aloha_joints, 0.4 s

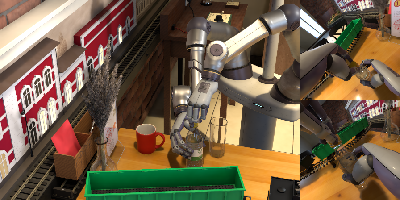R joints -25 66 87 -28 -28 72, 655 187 854, 1 88 -47, 100 -1 -1, 47, tips 17 19 136, 25 82 138, 6 85 138, -15 85 134. L joints -16 37 92 -67 42 80, 654 185 967, 1 -1 -100, -93 -37 -1, 10, tips 34 -34 135, 24 -72 139, 5 -49 127, -11 -28 70. Camera 1638 1093 1834, -56 -66 -51, -76 65 -1
[-0.276, 0.641, 1.610, -1.166, 0.727, 1.402, 0.09, 0.034, -0.034, 0.135, 0.024, -0.072, 0.139, 0.005, -0.049, 0.127, -0.011, -0.028, 0.070, -0.429, 1.155, 1.518, -0.494, -0.492, 1.253, 0.45, 0.017, 0.019, 0.136, 0.025, 0.082, 0.138, 0.006, 0.085, 0.138, -0.015, 0.085, 0.134]

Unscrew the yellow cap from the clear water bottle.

[-0.370, 0.836, 1.294, -1.045, 1.242, 1.818, 0.00, 0.027, -0.077, 0.114, 0.021, -0.035, 0.122, 0.005, -0.047, 0.126, -0.011, -0.028, 0.071, -0.437, 1.159, 1.520, -0.462, -0.492, 1.220, 0.31, 0.021, 0.068, 0.118, 0.024, 0.053, 0.129, 0.005, 0.069, 0.133, -0.017, 0.077, 0.132]
